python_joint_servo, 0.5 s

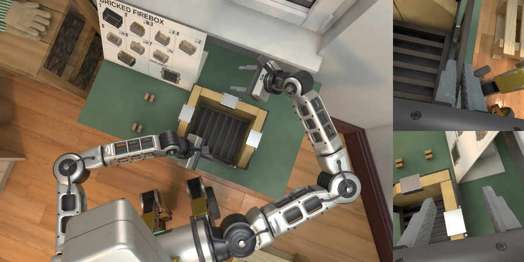R joints 96 84 -88 95 -60 65 -44, 479 -371 325, 44 53 -72, 77 -64 0, 60. L joints 82 -4 -99 89 -71 50 -45, 262 -210 177, -38 -51 -77, -80 60 0, 8. Torso joints 395. Base. Camera 273 -179 1184, 10 -2 -100, -28 -96 -1
right.servo_j([1.678, 1.459, -1.535, 1.651, -1.046, 1.127, -0.760])
right.gripper.move(0.060)
left.servo_j([1.430, -0.073, -1.732, 1.545, -1.235, 0.869, -0.785])
left.gripper.move(0.008)
torso.move(0.395)
base.move(0.000, 0.000, 0.000)

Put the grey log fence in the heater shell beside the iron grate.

right.servo_j([1.678, 1.459, -1.535, 1.653, -1.047, 1.127, -0.759])
left.servo_j([1.373, -0.080, -1.744, 1.488, -1.235, 0.863, -0.851])
left.gripper.move(0.000)
